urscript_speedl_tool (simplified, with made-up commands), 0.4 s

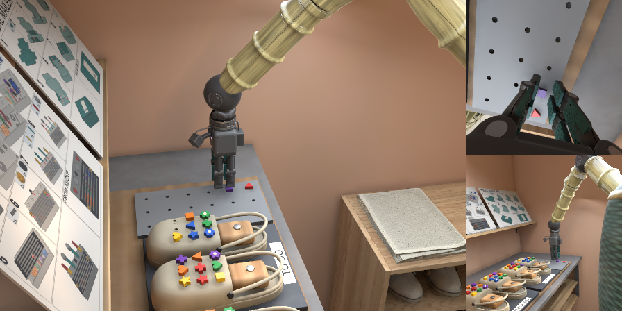R -24 807 1210, 0 100 0, -18 0 98, 25. Camera 870, 0 52 85, 100 0 0

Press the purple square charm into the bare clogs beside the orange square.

speedl(in_tool([0.000, 0.001, 0.048, 0.01, 0.00, 0.03]), a=5)
rq_move(198)
